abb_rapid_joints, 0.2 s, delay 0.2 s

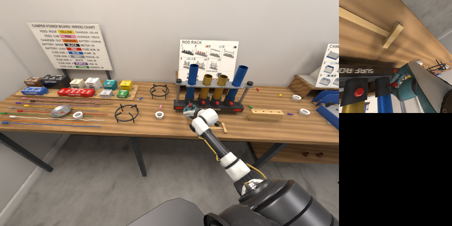R joints 5 34 101 21 -43 -124, 562 -459 113, 89 -46 -2, 25 51 -82, 8, tips 14 35 123, 24 56 125, 5 60 126, -10 40 57, -22 42 51. Torso joints 344. Base. Head -28 42. Camera 83 -44 649, 63 -35 -70, -47 -88 2
MoveAbsJ [4.8,33.8,101.2,21.4,-43.3,-123.6], vmax, fine, tool0;
g_MoveTo 8.2;
Set_thumb [14.1,34.8,123.4];
Set_index [24.0,55.7,125.1];
Set_middle [4.9,60.2,125.6];
Set_ring [-10.3,39.5,57.5];
Set_little [-21.9,42.0,51.0];
Set_torso [343.9];
Set_base [0.0,0.0,0.0];
Set_head [-27.9,42.0];

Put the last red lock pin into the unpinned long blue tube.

MoveAbsJ [7.1,33.5,98.7,22.9,-43.2,-125.7], vmax, fine, tool0;
g_MoveTo 0.0;
Set_thumb [14.3,47.2,119.1];
Set_index [22.9,52.6,124.0];
Set_middle [5.1,52.7,122.5];
Set_ring [-10.4,39.4,57.6];
Set_little [-21.5,42.1,51.0];
Set_base [-0.1,0.0,0.0];
